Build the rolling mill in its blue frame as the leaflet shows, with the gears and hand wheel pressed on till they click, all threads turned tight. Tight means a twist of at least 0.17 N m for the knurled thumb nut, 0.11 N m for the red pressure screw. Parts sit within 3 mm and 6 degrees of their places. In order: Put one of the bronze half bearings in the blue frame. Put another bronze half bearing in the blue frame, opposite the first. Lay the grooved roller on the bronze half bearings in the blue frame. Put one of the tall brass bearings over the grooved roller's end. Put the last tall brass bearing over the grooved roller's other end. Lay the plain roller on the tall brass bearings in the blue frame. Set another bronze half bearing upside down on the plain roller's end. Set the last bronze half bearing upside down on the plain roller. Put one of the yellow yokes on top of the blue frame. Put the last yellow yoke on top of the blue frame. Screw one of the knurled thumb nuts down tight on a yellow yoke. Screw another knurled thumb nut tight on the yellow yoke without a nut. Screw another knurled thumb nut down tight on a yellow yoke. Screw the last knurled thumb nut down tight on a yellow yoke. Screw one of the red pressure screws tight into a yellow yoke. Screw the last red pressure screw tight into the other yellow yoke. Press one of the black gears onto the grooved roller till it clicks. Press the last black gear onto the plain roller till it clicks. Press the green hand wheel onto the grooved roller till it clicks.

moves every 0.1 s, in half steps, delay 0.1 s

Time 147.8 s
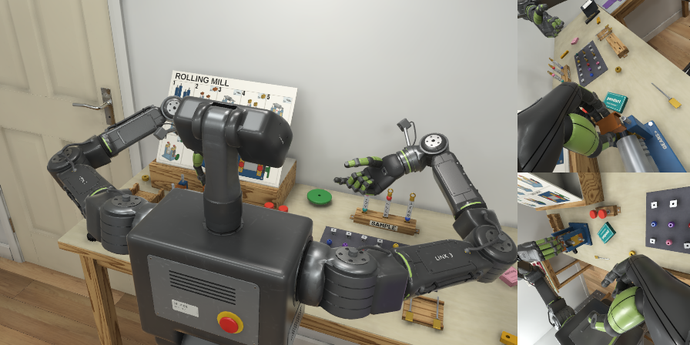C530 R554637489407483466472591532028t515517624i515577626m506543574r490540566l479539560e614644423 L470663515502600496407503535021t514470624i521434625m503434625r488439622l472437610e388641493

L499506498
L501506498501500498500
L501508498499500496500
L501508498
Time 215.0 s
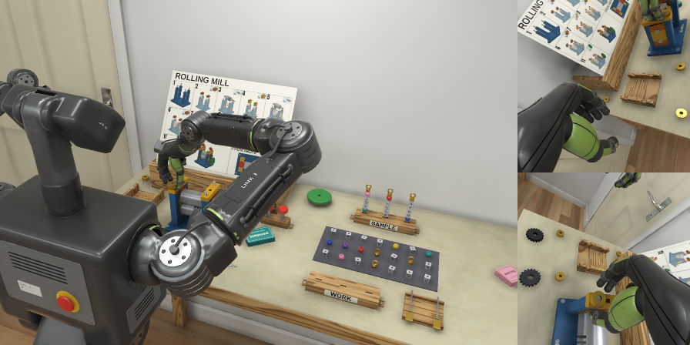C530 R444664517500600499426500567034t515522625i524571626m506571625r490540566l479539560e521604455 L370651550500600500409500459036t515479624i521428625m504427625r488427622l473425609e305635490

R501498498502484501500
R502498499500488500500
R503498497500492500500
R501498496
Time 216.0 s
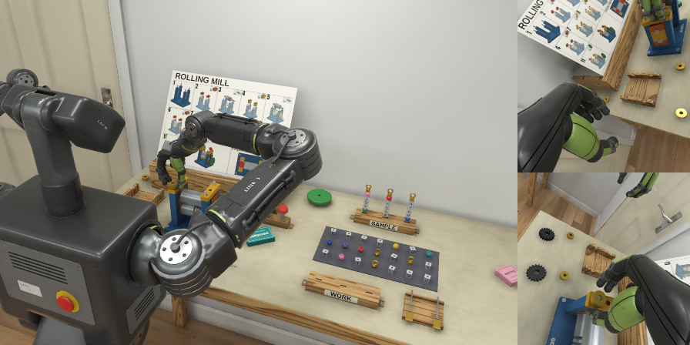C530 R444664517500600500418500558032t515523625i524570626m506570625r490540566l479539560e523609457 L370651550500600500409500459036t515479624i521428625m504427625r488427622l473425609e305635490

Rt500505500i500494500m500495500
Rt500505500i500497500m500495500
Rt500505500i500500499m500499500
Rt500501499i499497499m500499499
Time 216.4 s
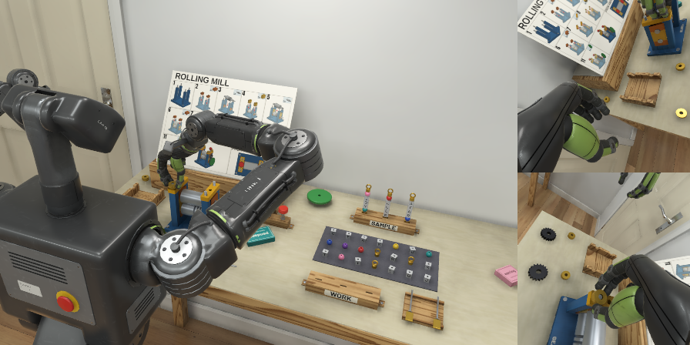C530 R444664516500600500418500558019t515530625i524565626m506564626r490540566l479539560e523609456 L370651550500600500409500459036t515479624i521428625m504427625r488427622l473425609e305635490

Rt501513496i499491498m500494497r500500499l500500499
Rt503524491i498485496m499487495r500500497l501500497
R501498496501502498500t504531487i497481494m499483493
R501498496501512498500i497483494m499485493r500500497l501501497e493480496
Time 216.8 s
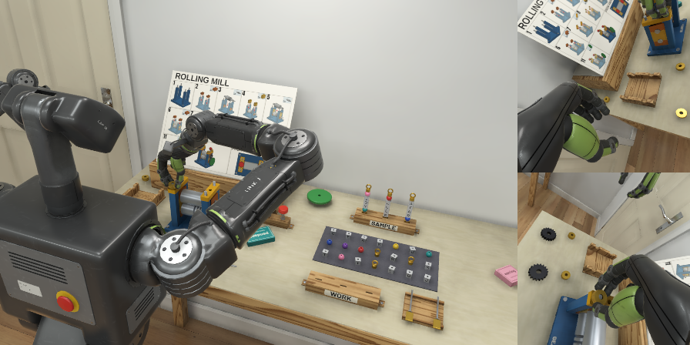C530 R444664516500600499418500558016t515533624i524563626m506563625r490540564l479539558e523609456 L370651550500600500409500459036t515479624i521428625m504427625r488427622l473425609e305635490

R501498496500522500500i497483494m500485493r500500497l501500498
R501498496500528500500t503527488i497485494m500486494l500500498
R501498496500526500500t505529487i497484494r500500497l500500498
R503496497502516501500t506530487m499484493l500500498
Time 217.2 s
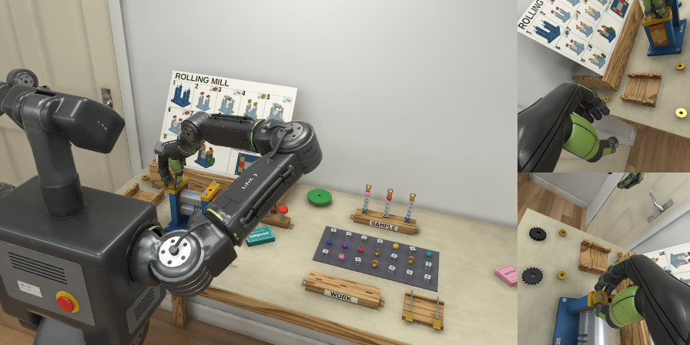C530 R444664516500600499428501570015t513533624i524562625m506563625r490540561l479540555e522604455 L370651550500600500409500459036t515479624i521428625m504427625r488427622l473425609e305635490

Rr500501497l500501498
R502498499500502500500t508530487l500501498
hold
Ri497484494r499501499l500501498
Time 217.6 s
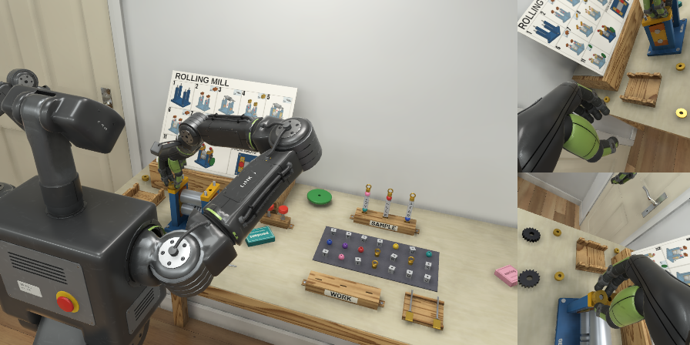C530 R444664516500600500432500573014t512533624i525562625m505562625r491541557l479541552e521602454 L370651550500600500409500459036t515479624i521428625m504427625r488427622l473425609e305635491

R503496497500502500500
R503496497500510500500e492482498
R501496498500518500500r500501499e486474498
R501496498500522500500
R501496496500522500500
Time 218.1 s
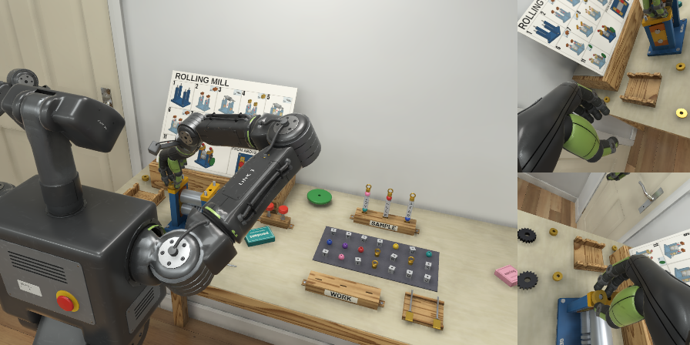C530 R444664516500600499437500578014t512533624i525562625m505562625r490542557l478542551e520599454 L370651551500600500409500459036t515479624i521428625m504427625r488427622l473425609e305635490

R501496498502522501500t510530487i496483494r500501499
R501496498502520501500
R501496496500514500500
hold
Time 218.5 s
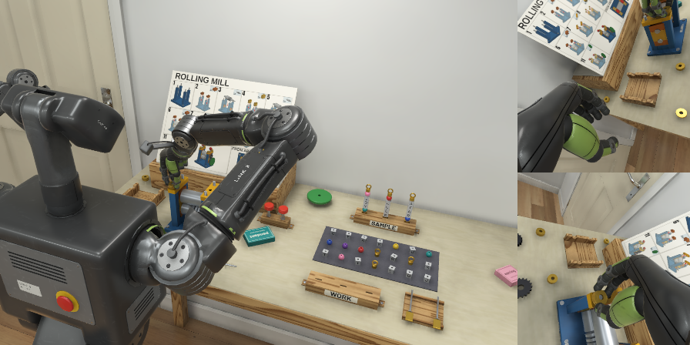C530 R444664516499600500449500586013t511533624i526561625m505562625r490543556l478542551e517595453 L370651550500600500409500459036t515479624i521428625m504427625r488427622l473425609e305635490

Rt512530487
hold
Rt513530486i495484493
hold
hold
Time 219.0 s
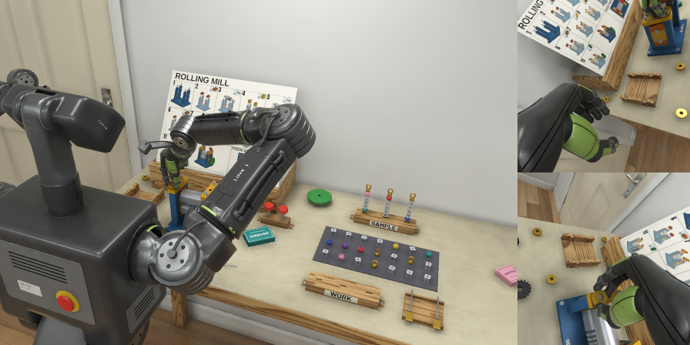C530 R444664516500600499452500587013t511534624i526561625m505562625r490543556l478542551e517594453 L370651550500600500409500459036t515479624i521428625m504427625r488427622l473425609e305635490

Rt514530486i495483493
hold
hold
R501496496500510500500e485484500
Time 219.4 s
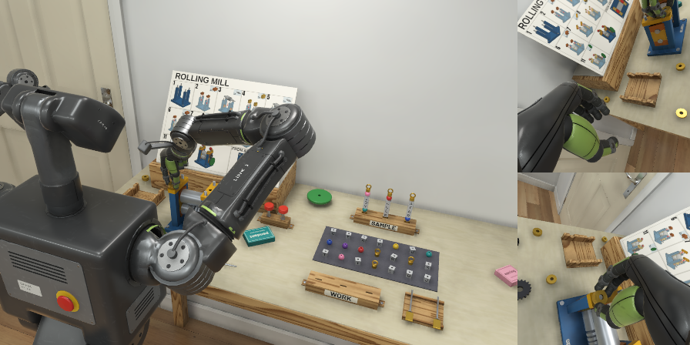C530 R444664516500600499451500587014t512533624i524562625m505562625r490543556l478542551e517594453 L370651550500600500409500459036t515479624i521428625m504427625r488427622l473425609e305635490

R499496496501518498500
R499496496501522498500
R499496496500522500500
R499496498500522500500
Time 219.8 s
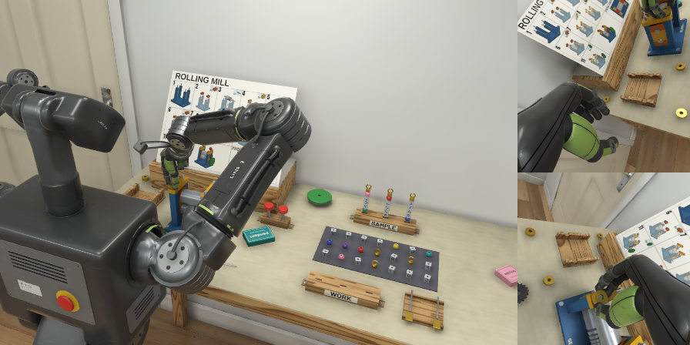C530 R444664516500600500460501592014t512533624i523563625m505562625r490543556l478542551e514591453 L370651550500600500409500459036t515479624i521428625m504427625r488427622l473425609e305635490

R499496498500522500500
hold
R501496496502506501500
Rt514531486m501485493
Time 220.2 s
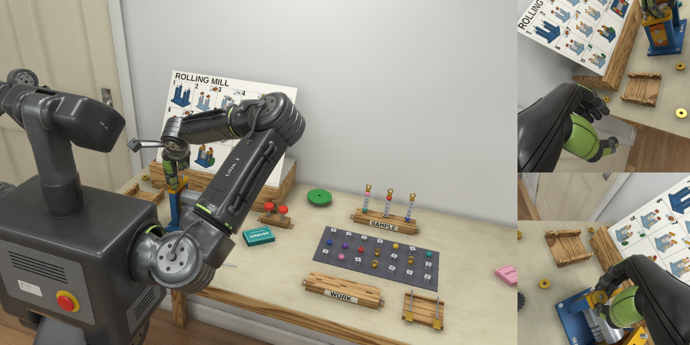C530 R444664516500600499473501596014t512533624i523562625m505562625r490543556l478542551e511589453 L370651550500600500409500459036t515479624i521428625m504427625r488427622l473425609e305635490

hold
R501496496500500500500t512524491i498486495m500488495
R499494498500494500500t504508498i499495499m499496499
R501494498500486500500t500499500i500501500m499501500
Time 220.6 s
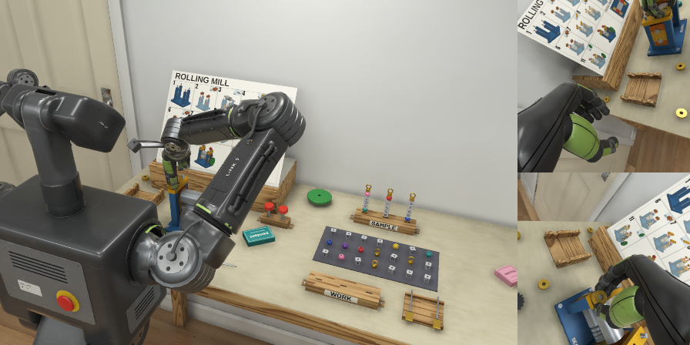C530 R444664516500600500473500596015t512533624i524563625m506563625r490543556l478542551e511589453 L370651551500600500409500459036t515479624i521428625m504427625r488427622l473425609e305635490

R500494500500482500500t500497500i499503500m499503500
R500494500500482500500t500496500i499505500m500505500
R500496500500482500500t502490500i500509500m500509500r500498504l500499504
R502496501500484500500t503491500i500506500m501506500r500499503l500499503
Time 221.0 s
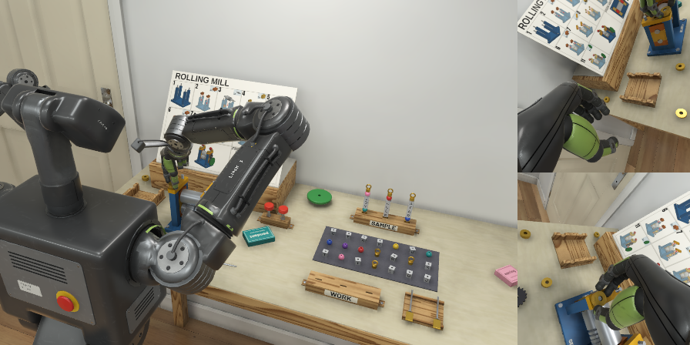C530 R443663516500600500461500592022t512529624i523566625m504566625r490543556l478542551e514591453 L370651550500600500409500459036t515479624i521428625m504427625r488427622l473425609e305635490

R502488499500490500500t503495500m501503500r500498506l501498505e503500497
R501476496m501500500l500500503
R501466496t501501500l500500503
R501460496i501500500r500500502l500500503
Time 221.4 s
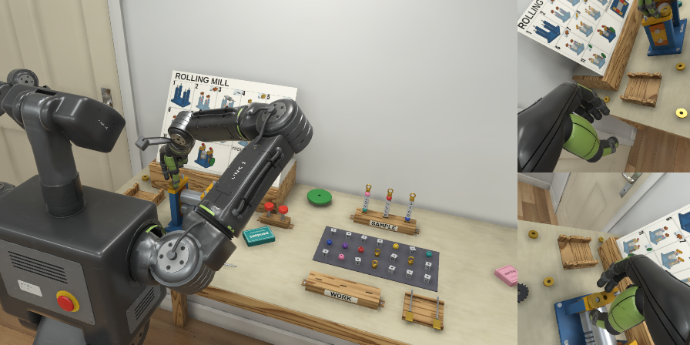C530 R443661517500600500454500589035t515521624i523572626m506572626r490541562l478540556e515592452 L370651551500600500409500459036t515479624i521428625m504427625r488427622l473425609e305635490

R501460498r500500502l500500502
R501462498r500500502
R502476499r500500502l501500501
R501490496r500500502
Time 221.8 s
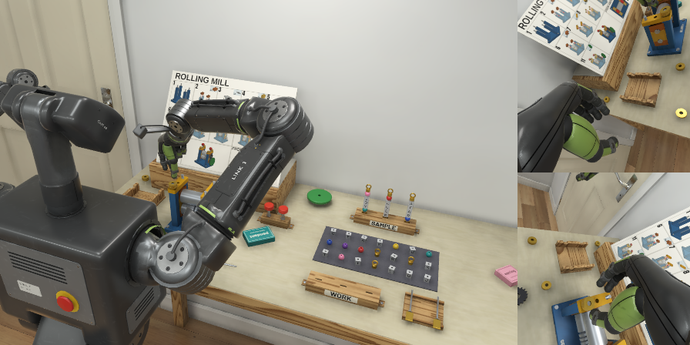C530 R443653517500600500454500589035t515522624i524572626m506571626r490540564l478540558e515590450 L370651550500600500409500459036t515479624i521428625m504427625r488427622l473425609e305635490

hold
Rl500499501
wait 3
R502500499
hold
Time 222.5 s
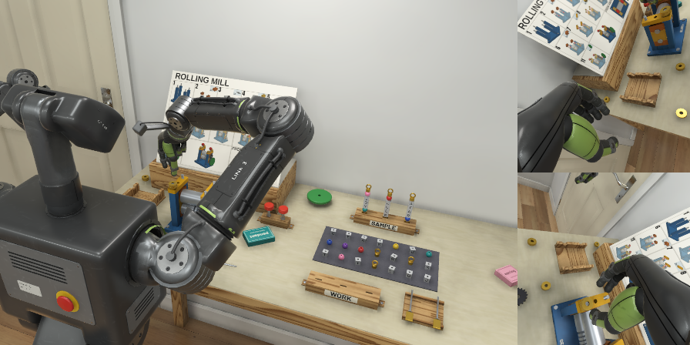C530 R443652517500600500454500589035t515522624i524572626m506571626r490540566l479539560e515590450 L370651550500600500409500459036t515479624i521428625m504427625r488427622l473425609e305635490

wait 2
Li500498500
Lt500508502i500490502m500495501r500506498l500501500
Lt500519502i501481502m501484502r501520486l502515496
Lt500528499i502473499m502473500r502531467l506532481
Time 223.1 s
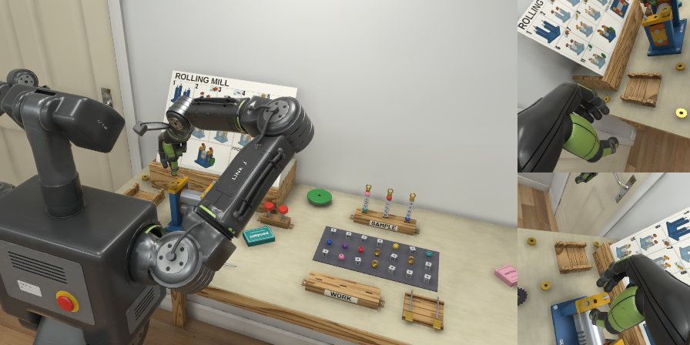C530 R443652517500600500454500589035t515522624i524572626m506571626r490540566l479539560e515590450 L370651550500600500409500459040t515481625i521425626m504426626r488428622l473425609e305635490

Lt500525497i502477497m502473499r502526453l506533463
Lr502511462l503518458
Lm501492499r501501479
Lr500498494
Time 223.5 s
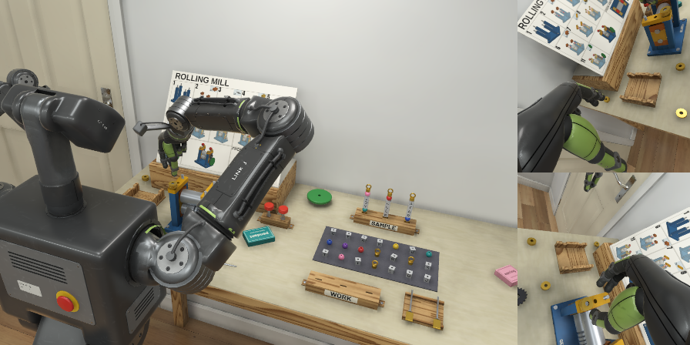C530 R443652517500600500454500589035t515522624i524572626m506571626r490540566l479539560e516590450 L370651550500600500409500459096t515511623i523395625m506396626r490461574l479462572e305635490

Lr500500497l500499496
L511504505500496500500t500489501i500512501m500512500
L525518520500490500500
L544532536500482500500t500486501i500512500m500511500
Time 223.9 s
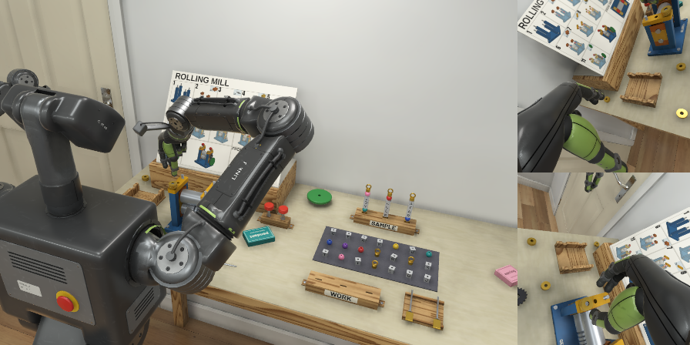C530 R443652517500600500454500589035t515522624i524572626m506571626r490540566l479539560e516590450 L371651551500600500409500458096t515510623i523398625m506397626r490460566l478461560e305635491

L557542548502476501500i500511500m500511500
L564548557502474501500t500495500i500512500m500512500e540508541
L570552561502472501500t500496500i500512500m500512500
L571552561502470501500t500492500i500511500m500512500
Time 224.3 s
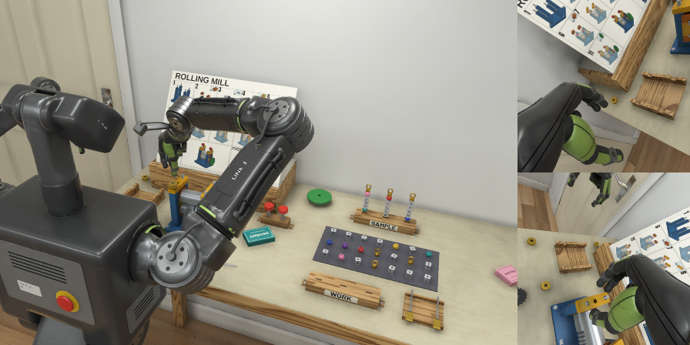C530 R443652517500600500454500589035t515522624i524572626m506571626r490540566l479539560e516590450 L382660561500600499417500444067t515496625i523415626m506413626r490460566l478461559e312637498

L571556561502468501500t500490500i500505500m500511500
L570554561502470501500t500490500i500505500m500506500
L566550559502472501500t500490500i500504500m500504500
L555548548502476501500t500499499m500503499
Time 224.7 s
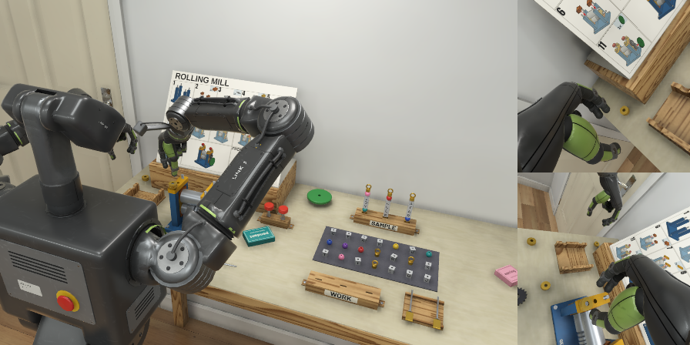C530 R443652517500600500454500589035t515522624i524572626m506571626r490540566l479539560e515590450 L397672575500600499432500427045t515486625i523425626m506427626r490460566l478461559e325641508

L538550532502482501500t501492498i500507499m500506498r500499498l501500499
L520548516502490501500t500498500i500502500m500501500r500499500l501500500
L507546504t501489499i500504499m500503499r500500499l500500499e504514499
L501532498t500500501i500497500m500497501r500500501l500500501
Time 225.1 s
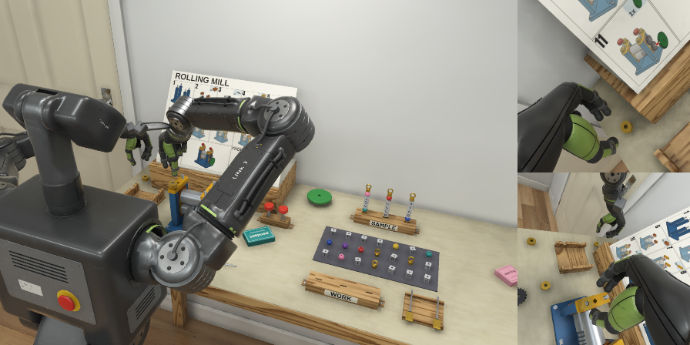C530 R443652517500600500454500589035t515522624i524572626m506571626r490540566l479539560e515589450 L405683583500600499442499419032t515479624i523431625m506431624r490459565l479461559e335645513

L501514498
hold
hold
hold
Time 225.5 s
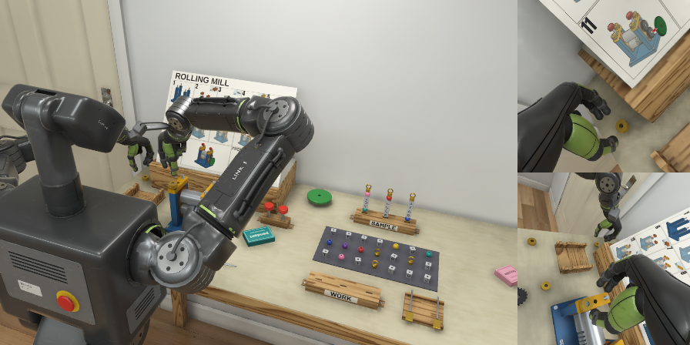C530 R443652517500600500454500589035t515522624i524572626m506571626r490540566l479539560e515590450 L406688584500600500442500418034t515478625i523429625m506429625r490459566l479461560e335646513

L507514496
L516530494
L514538496
L507534498502500499500
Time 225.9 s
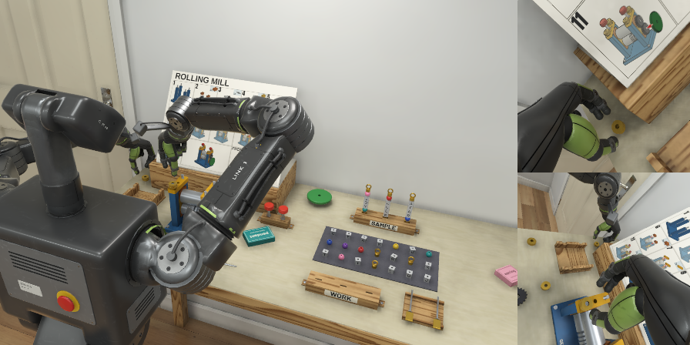C530 R443652517500600500454500589035t515522624i524572626m506571626r490540566l479539560e515590450 L407691583500600500442500418035t515478625i523429625m506428625r490459566l479461560e336647513

L501528496
L499518496
L501512496500500500500
L502510499
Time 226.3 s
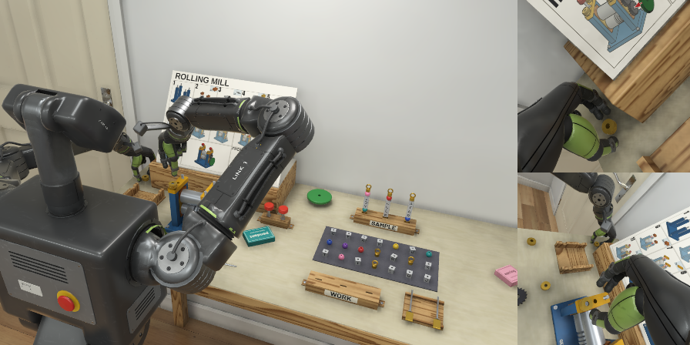C530 R443652517500600500454500589035t515522624i524572626m506571626r490540566l479539560e515590450 L408698583500600501442501418035t515478625i523429625m506428625r490459566l479461560e336650513

L502504499
hold
R501498498
Lt500499500
Lt500493500i500505500m500506500
Lt500488500i500511500m500511500
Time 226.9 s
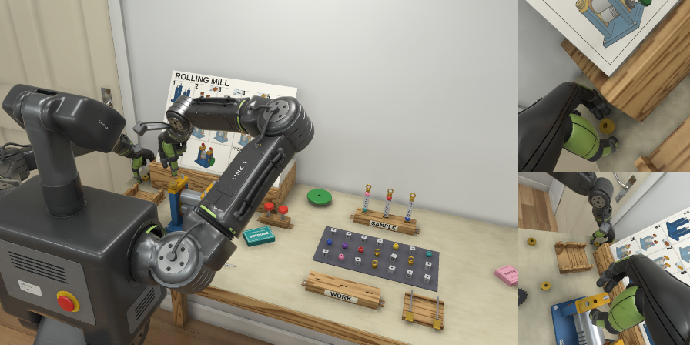C530 R443652517500600500454500589035t515522624i524572626m506571626r490540566l479539560e515590450 L408699584500600500442500418035t515479625i523429625m506428625r490459566l479461560e336651513

Lt500497499i500501500m500501499
Lt501491498i500503500m500503499r500500499l500500499
Lt501485496i499505499m500506498r500500497l500500497
Lt502481495i499509498m500510498l501500497
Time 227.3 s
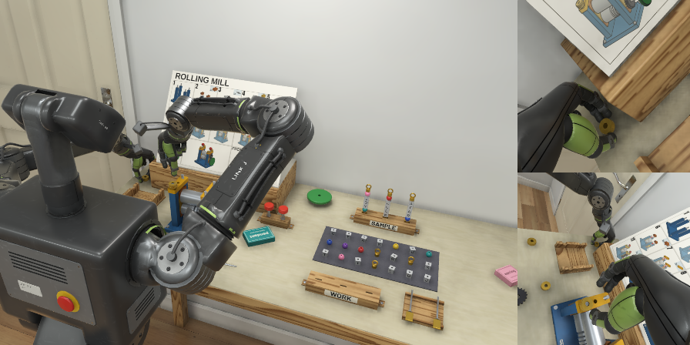C530 R443652517500600500454500589035t515522624i524572626m506571626r490540566l479539560e515590450 L408699584500600500442500418023t515472624i523434625m506434625r490459566l479461560e336651513

Lt501485496m500509497r500500497
Li499508498r500500497l501499498
Ll500500498
Lr500500497l500500498
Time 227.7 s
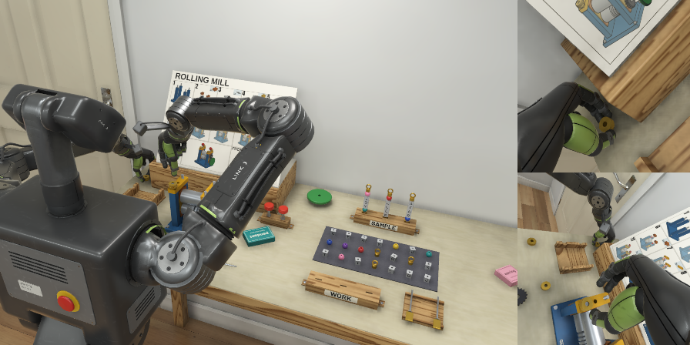C530 R443652517500600500454500589035t515522624i524572626m506571626r490540566l479539560e515590450 L408699584500600500442501418016t516468624i523436625m507436625r490460562l479460556e336651513

Li499507498l500500498
R506496495 L499496496r500500497l500499498
R522490484 L501482496
R543482469e532498462 L501464498r499499498l500499498
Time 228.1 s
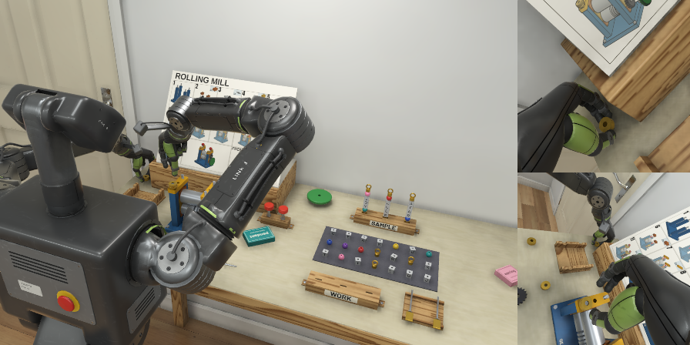C530 R444652517500600500454500589035t515522624i524572626m506571626r490540566l479539560e516590450 L408699583500600500442500418016t516468624i523436625m507436625r491460558l479460553e336651513

R561474456500502500500e546500443 L503440497
R574468447e556508431 L502424492
R582464441500502500500e561516422 L502408486t500485495r500499499l500499499
R585464440500502500500e558522417 L502398480500502500500
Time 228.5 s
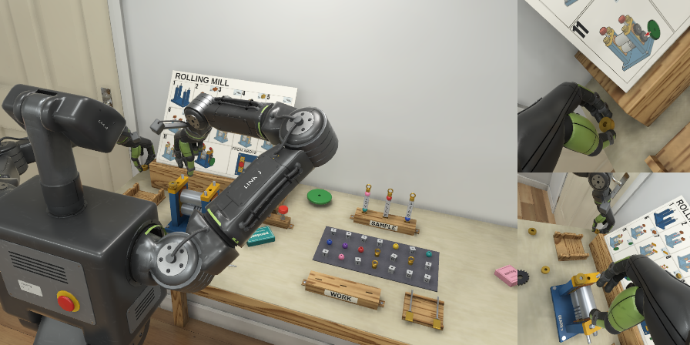C530 R458647508500600500455500589035t515522624i524572626m506571626r490540566l479539560e525590438 L408686583500600500442500418016t516468624i523436625m507436625r490459557l478459552e335647513

R584466442498504499500e552528417 L499392477
R582466443e545532420 L500392473500502500500r500498499
R572470448498502499500e536532429 L506396464500504500500
R561474456e526528441 L517402451498508499500
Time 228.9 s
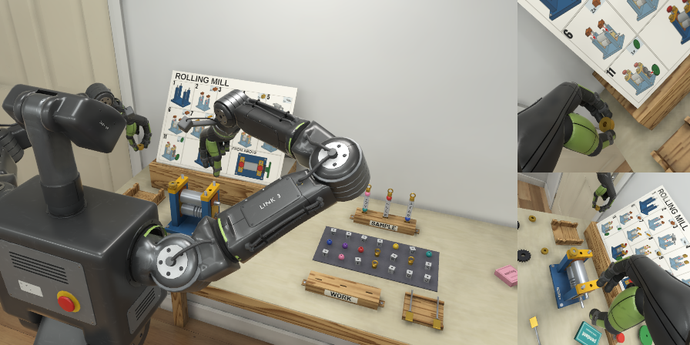C530 R475639496500600500457500590035t515522624i524572626m506571626r490540566l479539560e537596420 L408664577500600501441501419016t515468624i523436625m507436625r490457556l478458551e334638513

R551478463500502500500 L528420433498514499500
R542480471 L537440419500518500500
R524486482 L546466409500522500500e504484501
R509494492 L551482405498522499500e506488502
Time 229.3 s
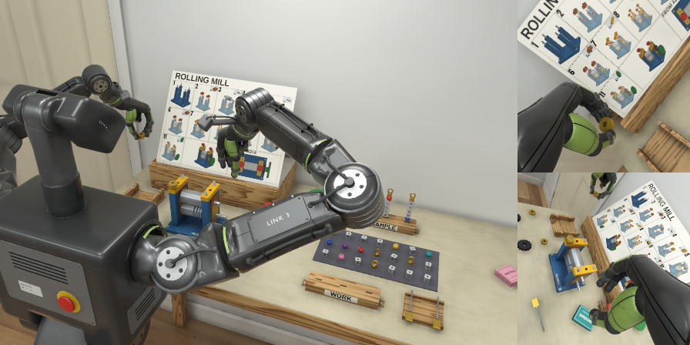C530 R486635489499600500458499591035t515522624i524572626m506571626r490540566l479539560e542602409 L414649563500600501433501426016t515468624i523436625m507436625r490457556l478458551e334632514

L554494403498524499500
L555498402498524499500
L558496405500524500500
L561498408500524500500
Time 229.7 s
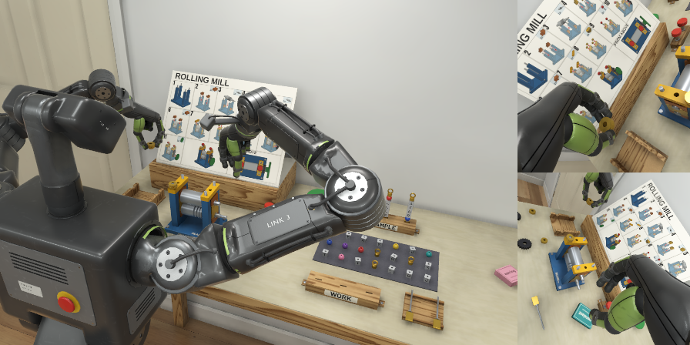C530 R486635489500600500458500591035t515522624i524572626m506571626r490540566l479539560e542603408 L426648542500600500421500439016t515468624i523436625m507436625r490457556l478458551e337630514

L568498412498526499500
L576498420498528499500e557492517
L585498432501530498500e568488516
L592498444501530498500
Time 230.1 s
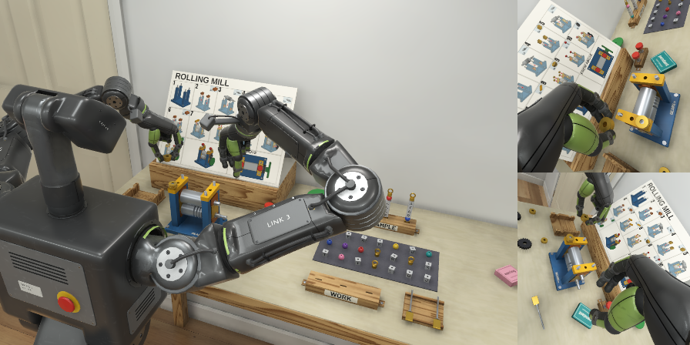C530 R486635489500600500458500591035t515522624i524572626m506571626r490540566l479539560e542602408 L442648525500600500410500456016t515468624i523436625m507436625r490457556l478458551e347629518

L598500465500530500500
L600500486500528500500
L592502500501524498500
L577504508501518498500
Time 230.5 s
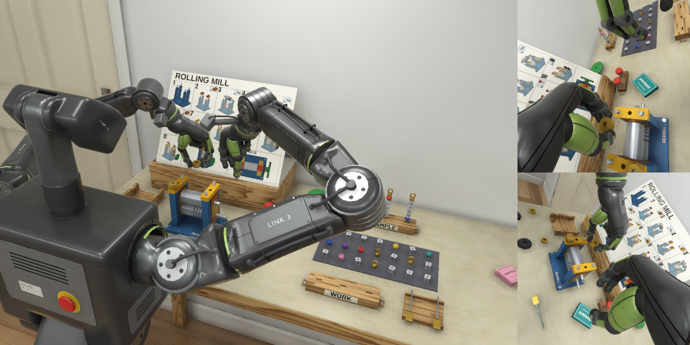C530 R486635489500600500458500591035t515522624i524572626m506571626r490540566l479539560e542602408 L463648519500600500403500476016t515468624i523436625m507436625r490457556l478458551e366628521

L548518508501512498500
L522530504501506498500
L506532502501502498500
L498526499
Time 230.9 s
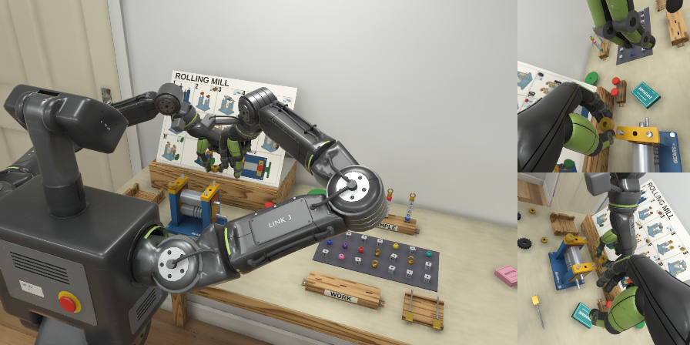C530 R486635489500600500458500591035t515522624i524572626m506571626r490540566l479539560e542602408 L473653520500600500401500484016t515468624i523436625m507436625r490457556l478458551e377630520

L496516499
hold
hold
hold
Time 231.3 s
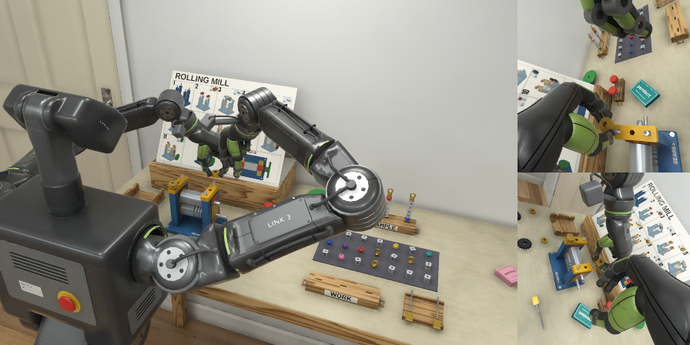C530 R486635489500600500458500591035t515522624i524572626m506571626r490540566l479539560e542602408 L473656520501600500401501484016t515468624i523436625m507436625r490457556l478458551e376633520

Lt502485495i499506498m499509496
hold
R496498501 L496498499
R494496500 L492498500
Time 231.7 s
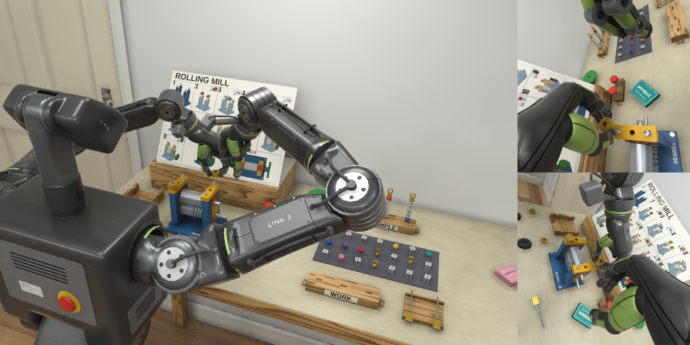C530 R486635489500600500458500591035t515522624i524572626m506571626r490540566l479539560e542602408 L473656520501600500401501484016t516468624i523436625m506437625r490457556l478458551e376633520

R494496500
hold
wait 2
L496500499
L494504498501500496500
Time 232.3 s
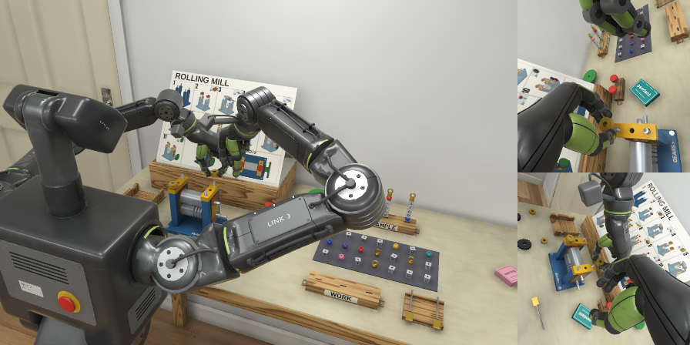C530 R486635489500600500458500591035t515522624i524572626m506571626r490540566l479539560e542602408 L472656520501600500401501484016t516468624i523436625m506437625r490457556l478458551e376633520

L494506498t500485495
L494506498
L496506499
L498506499
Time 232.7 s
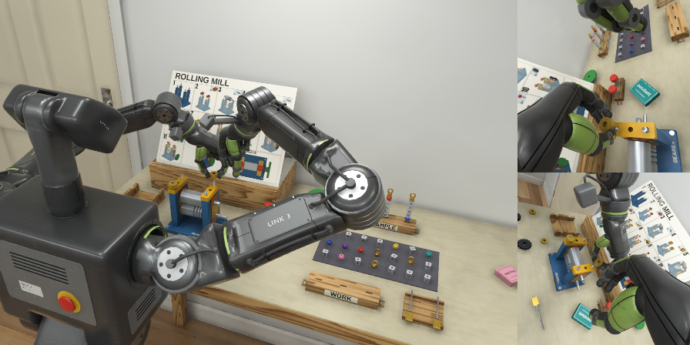C530 R486635489500600500458500591035t515522624i524572626m506571626r490540566l479539560e542602408 L472658520502600501401502484016t516468624i523436625m506437625r490457556l478458551e374635521

L498504499
L496504499
L496506499
L496506499
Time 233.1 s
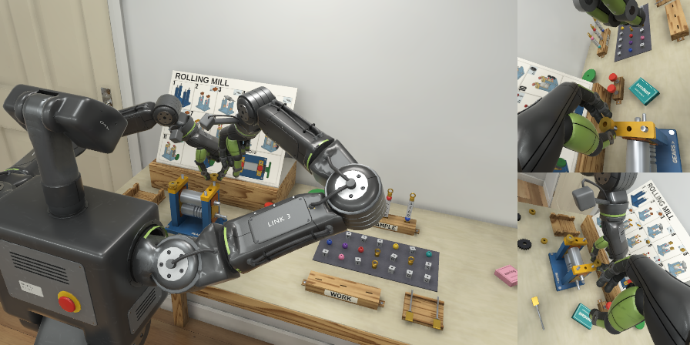C530 R486635489500600500458500591035t515522624i524572626m506571626r490540566l479539560e542602408 L472660520502600501401502484016t516468624i523436625m506437625r490457556l478458551e374635521

L498506499
L498504499t499485495
L499504498
L497506497
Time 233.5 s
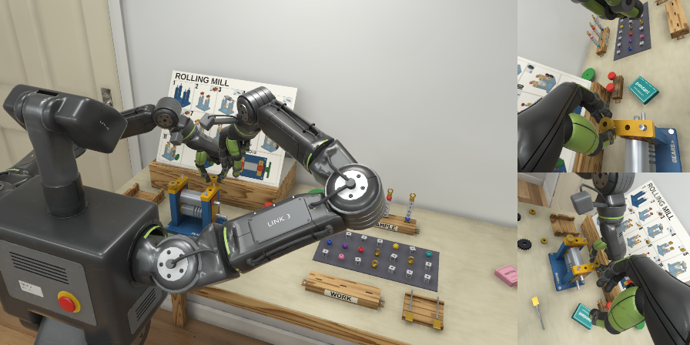C530 R486635489500600500458500591035t515522624i524572626m506571626r490540566l479539560e542602408 L472661521502600501401502484016t516468624i523436625m506437625r490457556l478458551e374636521

L496506499
L496506499
hold
hold
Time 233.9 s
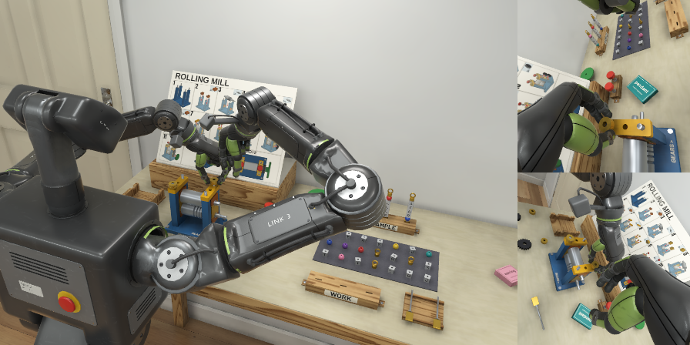C530 R486635489500600500458500591035t515522624i524572626m506571626r490540566l479539560e542602408 L472663520502600501401502484016t515467624i523436625m506436625r490457556l478458551e374637521

L498502499t500489497i500505499m500507498
Lt500496499i500502499m500502499
Lt500501500i500499500m500499500
Lt500503500i499496500m500497500
Lm500497500
Li500498500
L493496502t500501500i501500500m500499500
